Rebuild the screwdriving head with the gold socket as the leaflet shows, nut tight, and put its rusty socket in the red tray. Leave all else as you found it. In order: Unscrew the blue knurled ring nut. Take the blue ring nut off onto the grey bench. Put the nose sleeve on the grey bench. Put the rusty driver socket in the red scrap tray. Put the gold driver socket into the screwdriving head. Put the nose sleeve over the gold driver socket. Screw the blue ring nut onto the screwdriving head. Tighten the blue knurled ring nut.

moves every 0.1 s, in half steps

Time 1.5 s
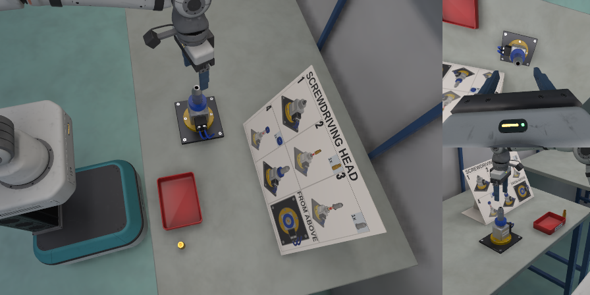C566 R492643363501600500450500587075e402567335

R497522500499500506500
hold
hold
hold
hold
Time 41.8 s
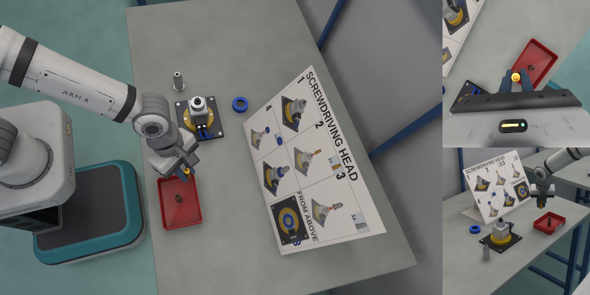C566 R488670308527594480441500419018e395563320

R510470626502450499500
R511474628503450498500
R512478629502452496500
R512482629501454494500
R511484628500458493500
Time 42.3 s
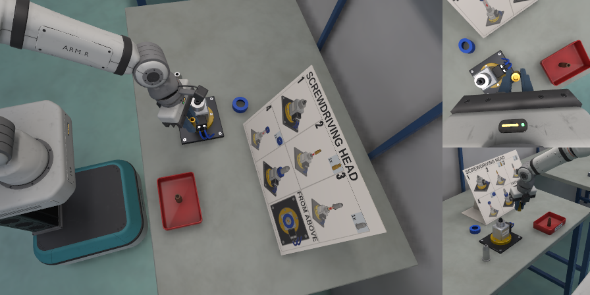C566 R491664341535593493479501402018e391562328

R510490619498464494500
R509496607499470496500
R508500583499478496500
R505502558500484497500
R502500530
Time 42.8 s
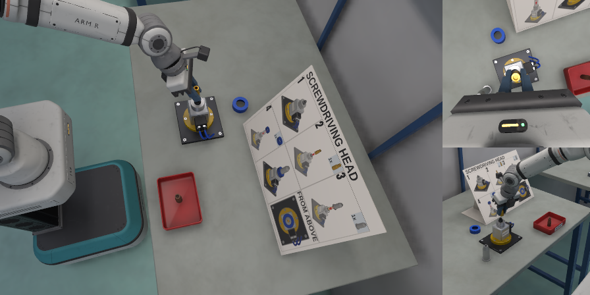C566 R493663362539592499500500400018e393563334

R501500512
hold
hold
R502508499500504500500
R502516499500508500500
R502520499
